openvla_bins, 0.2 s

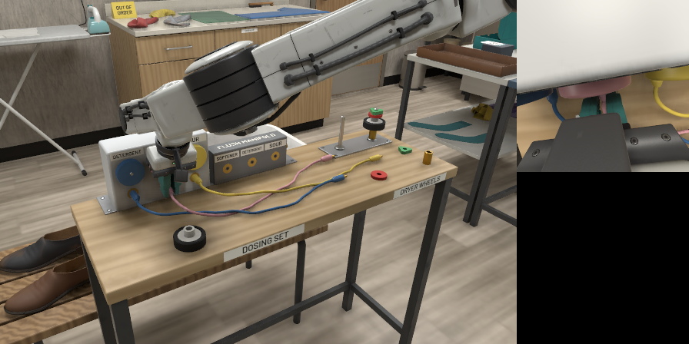R -202 37 980, -18 69 70, 86 -24 46, 14. Camera 1342, 1 -88 -47

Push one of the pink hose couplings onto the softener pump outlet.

126 125 132 130 126 129 0
